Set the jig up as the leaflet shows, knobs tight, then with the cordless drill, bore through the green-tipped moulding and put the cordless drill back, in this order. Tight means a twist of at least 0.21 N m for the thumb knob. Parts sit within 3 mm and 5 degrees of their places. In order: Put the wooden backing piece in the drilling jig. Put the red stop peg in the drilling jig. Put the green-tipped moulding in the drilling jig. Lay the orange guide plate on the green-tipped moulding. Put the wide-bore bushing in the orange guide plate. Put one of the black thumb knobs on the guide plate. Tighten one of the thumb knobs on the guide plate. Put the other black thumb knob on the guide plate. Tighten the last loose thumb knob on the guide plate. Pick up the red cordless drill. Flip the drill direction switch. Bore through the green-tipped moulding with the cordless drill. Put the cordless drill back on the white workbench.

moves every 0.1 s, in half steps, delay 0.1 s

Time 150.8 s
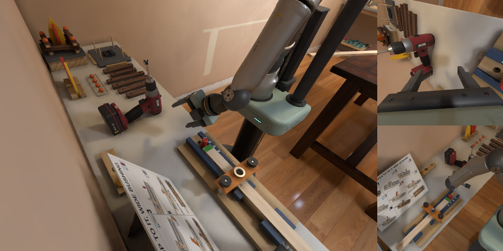C546 R500617382435566537557575467080e577502390

R425534558520488526500
R425532556520490524500
R426530554520490524500
R431526549520490524500
R447518537517490519500
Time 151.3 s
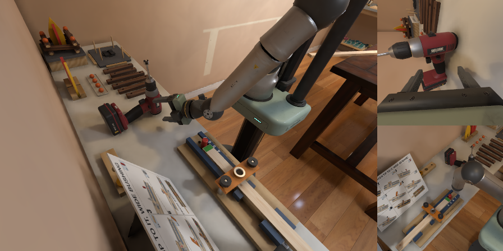C546 R479626398418541540539591488080e570522368

R465512526511492514500
R483506514
hold
R500500502500500502500
hold
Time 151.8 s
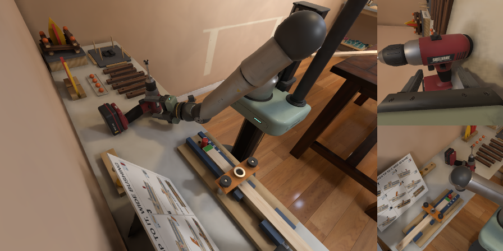C546 R470628403412528539530596498080e564534361

hold
R483506508503500505500
R466512514507498513500
R457514518508498517500
R457510520506498515500
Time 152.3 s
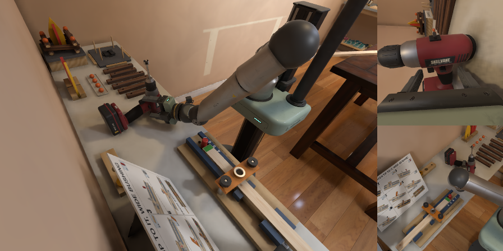C546 R467630405411522539524597501080e561540359

R457508518505498513500
R460504515505498511500
R466502514504500507500e479532497
R474502512e484522500
R485502507
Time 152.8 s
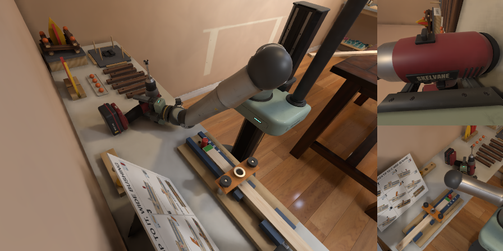C546 R455631410408509539513599506080e552553356

hold
hold
hold
R500500500500500500489
hold
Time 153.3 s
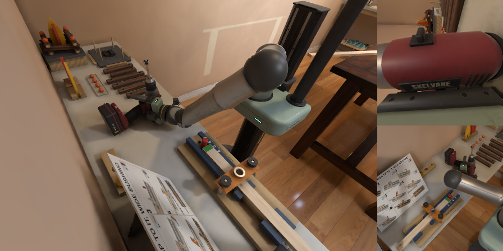C546 R453632411408509539512599506080e551554357

hold
hold
R500502500500500500481
R500504500
R500500500500500502490
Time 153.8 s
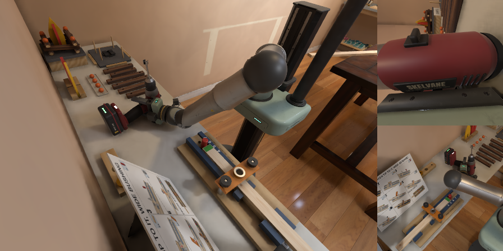C546 R453633411408509539512599506060e551554357

R500498500500500500490
R500486500500500500490
R500464498
R503448495493500495500
R510450491481500490500
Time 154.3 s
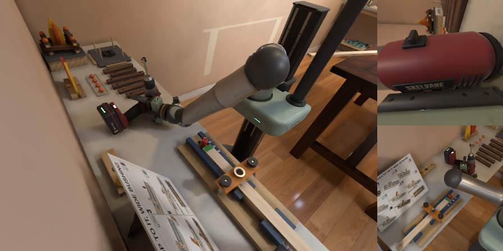C546 R453629410408510539513599506059e552552357

R517456486473498488500
R520468481470498484500
R520478481469500482500e518422551
R522482479469500482500e518430553
R523480476469500482500e518428560
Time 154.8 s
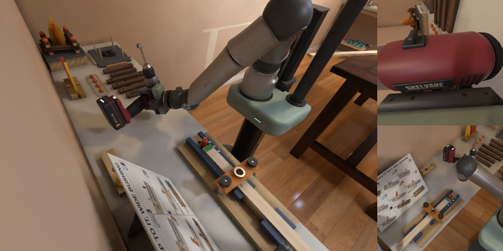C546 R458621406412535532531594483059e557527369

R524480478469500482500e515434564
R525480476469500480500e517438566
R527478473469498480500e518444568
R526474471469498482500
R528476471471500482500
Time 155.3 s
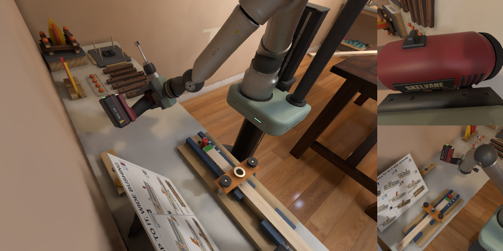C546 R465617399422560518549577459059e562509386

R530476471471500480500
R530474469471500480500
R529472467471500482500
R532472462471500482500
R532472462471500480500
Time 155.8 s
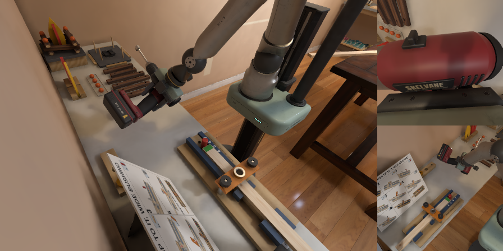C546 R473612391437577499563550441059e568498400

R532470460473500482500e528492516
R533470457473500482500e518490527
R536470459473500480500e516490523
R537468455473500480500e512492526
R536468453473500482500e509492529
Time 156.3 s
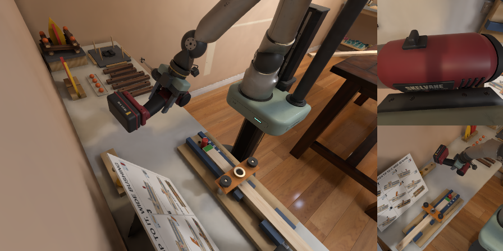C546 R483606379455587477570518431059e576495404

R536468453473500482500e505492530
R537468448473502480500e502492526
R539468448473502480500e502494526
R541466445473502482500e503494524
R541464445473502482500e503496522
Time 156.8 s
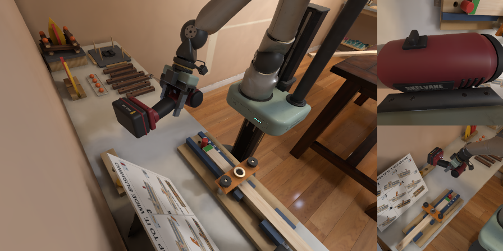C546 R494599365474585455569483430059e577493410

R543464445473502482500e501496522
R543464447473502482500e501496520
R545464445473502480500e500496516
R543464445473504480500e501498514
R543462447473504482500e505500513
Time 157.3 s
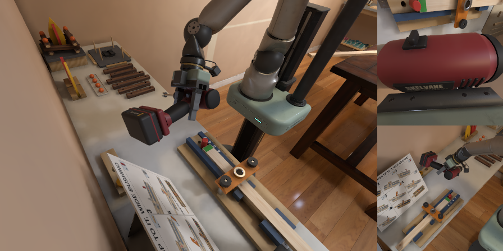C546 R506591349491575434559451436059e578491414

R544462451473504482500e503500514
R544462451471504482500e502500510
R542464451471504482500e499498506
R543464453473504482500e499500506
R540464458473504482500e501500504
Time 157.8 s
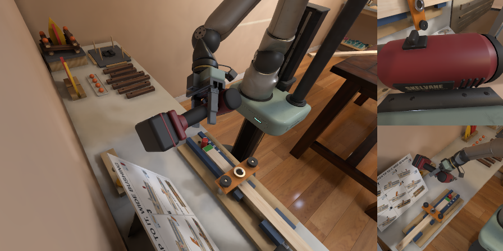C546 R518582335501555416543424451059e579491415

R540462458473504482500e502502502
R540462460473504482500e503502497
R541464462471504482500e503502493
R537466463471504482500e502504489
R533466466473504482500
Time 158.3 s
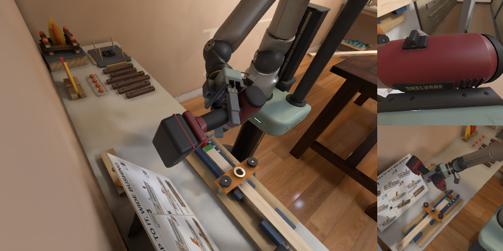C546 R529573323505530405523407472059e580491414

R532466468473504482500
R531468472471506482500
R527474473472506484500
R523484476476504485500
R515500484481502490500
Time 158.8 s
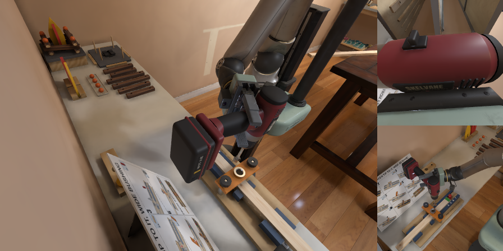C546 R537566314503503400503400498059e580493408

R507520494
R500522500498500500500
R500508502
hold
hold
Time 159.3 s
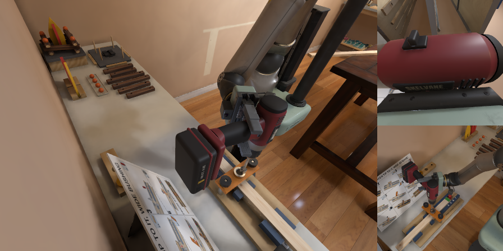C546 R538570313502497400499400503059e579497400

hold
hold
hold
hold
hold
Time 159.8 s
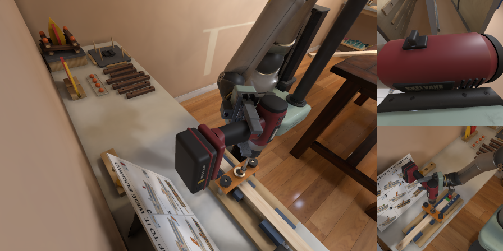C546 R538570313502497400499400503059e579497400

hold
hold
hold
R502506500503500503500
R502518498507500505500
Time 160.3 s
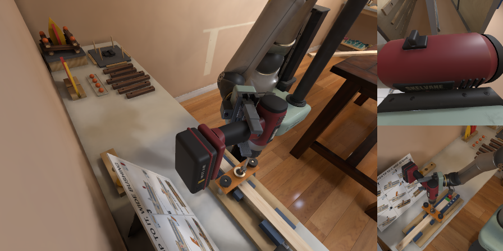C546 R538570313502497400499400503059e579497400

R502512498507498505500
R500500500
hold
R500494502498502502500
hold
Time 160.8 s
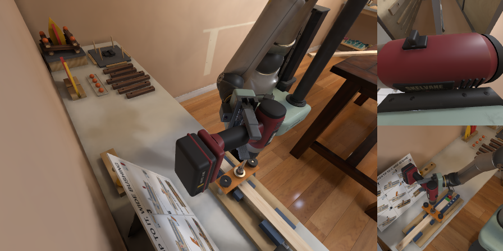C546 R538573312502501400500400499059e579497399

hold
hold
hold
R500494500499500504500
hold
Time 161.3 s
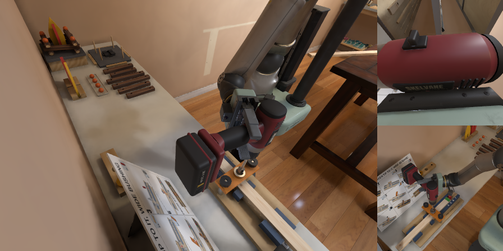C546 R538573312502501400500400499059e579497399

hold
R500496502
hold
hold
hold
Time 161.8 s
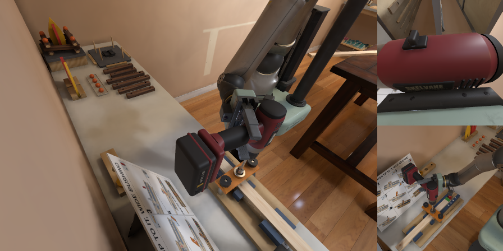C546 R538573312502501400501400499059e579497399

hold
hold
hold
hold
R500504500
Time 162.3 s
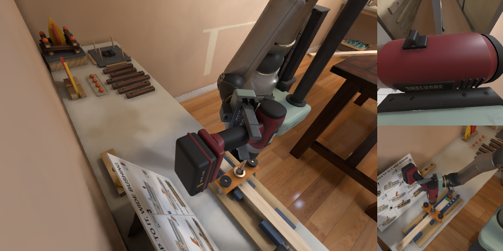C546 R538573312502501400501400499059e579497399

R500514500498500500500
R500520500
R500522502
R500522502e499518469
R500522500500500502500
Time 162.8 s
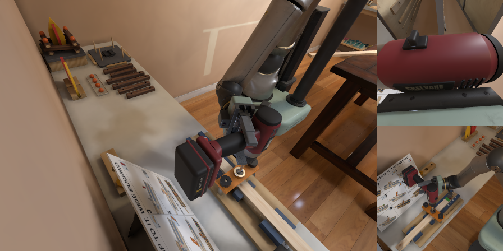C546 R538579312502500400500400500059e577500393

R502520500
R500518502
R500514502
R500508502
R502510502
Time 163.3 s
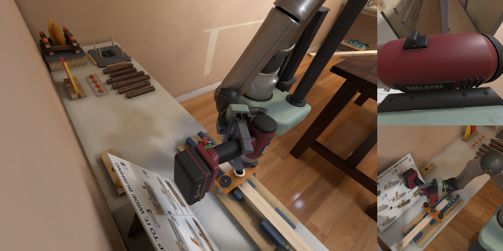C546 R538584312502501400500400499060e576504387

R502514502
R504516501
R505518503
hold
hold
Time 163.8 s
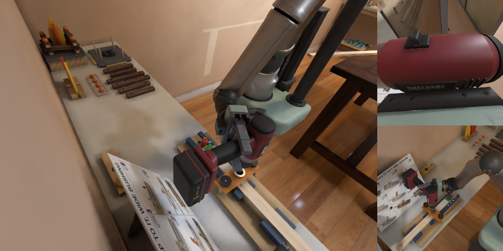C546 R537585312502501400500400499060e576505386

hold
hold
hold
R509518504
hold
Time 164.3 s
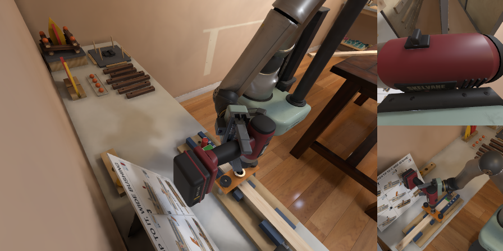C546 R537585312502501400500400499060e576505386

hold
hold
hold
hold
hold
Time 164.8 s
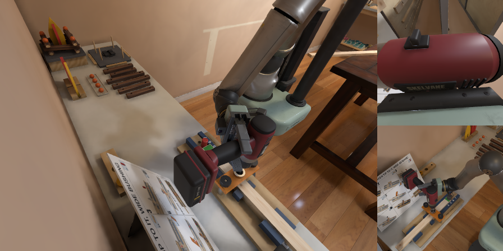C546 R537585312502501400500400499060e576505387

R507518505
hold
hold
hold
hold
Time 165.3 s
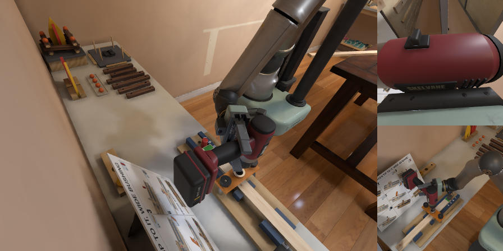C546 R537585312502501400500400499060e576505386

hold
hold
R507518505
hold
hold
